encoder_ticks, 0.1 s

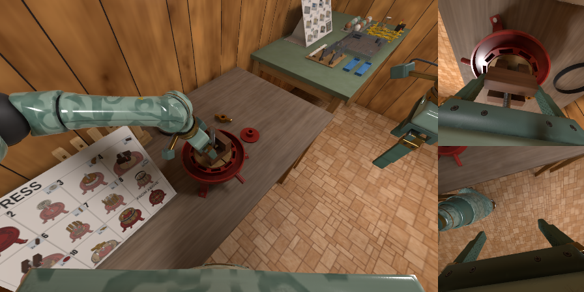R joints 103 80 -88 122 -124 119 137, 365 -371 323, 1 1 -100, 70 -71 0, 110. L joints 85 31 -99 105 85 -73 55, 479 62 166, 26 -23 -94, 71 70 2, 99. Torso joints 381. Base. Camera 126 1 629, 60 1 -80, 1 -100 0
3218,2960,1043,3440,634,3401,3612,110,3014,2397,918,3242,3015,1219,2677,99,381,0,0,2048

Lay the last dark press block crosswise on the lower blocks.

3218,2960,1043,3439,634,3401,3612,110,2996,2383,925,3216,2981,1244,2672,89,381,0,0,2048
